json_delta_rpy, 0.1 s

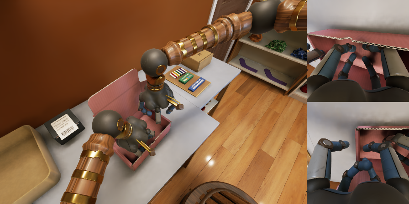R 629 -57 90, 1 -8 -100, 68 73 -5, 64, tips 0 -49 180, 34 1 176, 1 34 177, 26 1 115. L 611 59 30, 2 -40 -92, -73 63 -28, 33, tips 0 33 178, 21 0 179, 0 -20 180, -36 -2 178. Base. Camera 379 229 623, 44 -46 -77, -73 -68 -1

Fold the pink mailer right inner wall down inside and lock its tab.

{"right": {"position": {"x": -1.8, "y": -2.5, "z": 10.3}, "rotation": {"roll": 2.1, "pitch": 0.1, "yaw": 0.0}, "grip": 0.36, "index": {"index_x": 4.0, "index_y": 0.2, "index_z": 0.7}, "middle": {"middle_x": 0.0, "middle_y": 3.7, "middle_z": 0.2}}, "left": {"position": {"x": 0.1, "y": -0.4, "z": 0.2}, "rotation": {"roll": 1.3, "pitch": -0.1, "yaw": 0.0}, "grip": 0.22}}
